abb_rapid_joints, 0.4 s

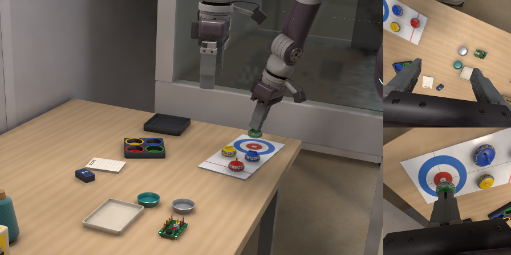R joints 8 12 90 62 -53 1 67, 410 -239 831, 27 -5 -96, 37 93 6, 3. L joints -15 33 14 87 0 46 15, 491 70 1036, 0 0 -100, 0 100 0, 94. Torso joints 784. Camera 309 1238 1366, 17 -92 -35, -98 -20 5
T_ROB_R: MoveAbsJ [7.7,11.9,89.9,61.7,-52.7,0.7,66.9], vmax, fine, tool0;
T_ROB_R: g_MoveTo 3.0;
T_ROB_L: MoveAbsJ [-15.4,33.1,13.9,86.7,0.0,46.3,15.4], vmax, fine, tool0;
T_ROB_L: g_MoveTo 94.0;
Set_torso [783.7];

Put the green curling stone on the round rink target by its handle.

T_ROB_R: MoveAbsJ [8.2,13.4,92.3,58.2,-54.0,0.2,65.2], vmax, fine, tool0;
T_ROB_R: g_MoveTo 0.0;
T_ROB_L: MoveAbsJ [-15.4,33.0,14.0,86.8,-0.1,46.2,15.5], vmax, fine, tool0;
